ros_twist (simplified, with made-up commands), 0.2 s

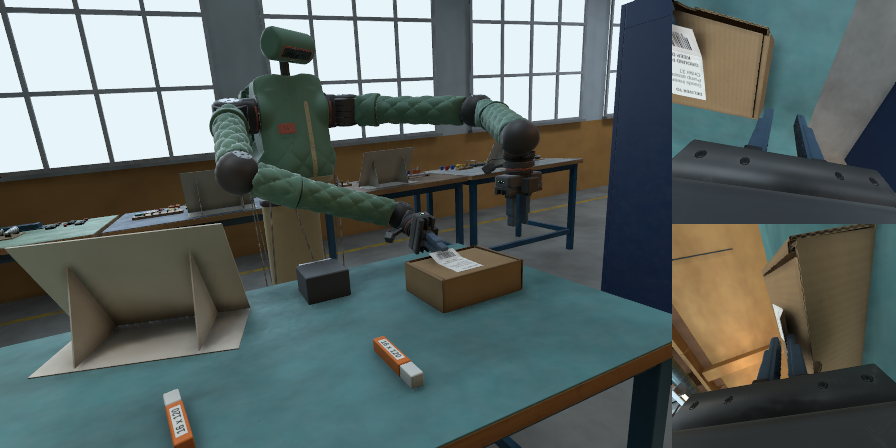R 834 165 899, 95 0 -31, -31 0 -95, 10. L 906 349 962, 0 0 -100, 0 100 0, 30. Base. Camera 1581 -402 1203, -91 34 -22, 37 93 -10

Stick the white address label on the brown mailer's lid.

right_twist: {linear: {x: -0.052, y: -0.005, z: 0.009}, angular: {x: 0.00, y: 0.00, z: 0.00}}
right_gripper: {position: 0.010}
left_twist: {linear: {x: 0.000, y: 0.000, z: 0.000}, angular: {x: 0.00, y: 0.00, z: 0.00}}
left_gripper: {position: 0.030}
cmd_vel: {linear: {x: 0.000, y: 0.000}, angular: {z: 0.00}}
